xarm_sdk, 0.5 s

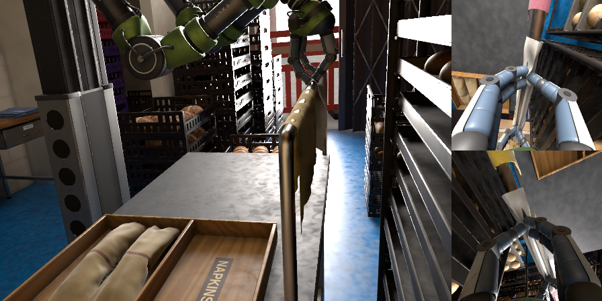R 655 -220 372, 1 0 -100, -97 25 -1, 0, tips 0 -9 144, 12 4 146, -12 9 145. L 655 -41 372, 0 0 -100, 100 7 0, 0, tips 0 10 144, 12 -6 145, -12 -5 146. Base. Camera 717 -1063 470, -29 91 -29, 96 28 -8
right.set_servo_cartesian([654.6, -220.5, 371.5, -179.6, 0.0, -104.3])
right.set_gripper_position(0)
right.move_thumb(0.0, -9.2, 143.9)
right.move_index(11.5, 3.7, 145.8)
right.move_middle(-11.5, 8.6, 145.3)
left.set_servo_cartesian([654.7, -40.9, 371.7, -179.8, 0.2, 94.1])
left.set_gripper_position(0)
left.move_thumb(0.0, 9.9, 144.0)
left.move_index(11.5, -5.7, 145.4)
left.move_middle(-11.5, -4.8, 145.8)
base.move(0.0, 0.0, 0.0)

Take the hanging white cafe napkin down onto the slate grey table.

right.set_servo_cartesian([654.7, -220.6, 375.5, -179.6, 0.0, -104.3])
right.move_thumb(0.0, -0.2, 139.9)
right.move_index(11.5, -4.4, 141.8)
right.move_middle(-11.5, 1.6, 142.3)
left.set_servo_cartesian([654.9, -41.5, 376.0, -179.8, 0.2, 94.1])
left.set_gripper_position(3)
left.move_thumb(0.0, -0.3, 139.9)
left.move_index(11.5, 2.3, 142.4)
left.move_middle(-11.5, 3.2, 141.8)
base.move(-0.1, 0.0, 0.0)
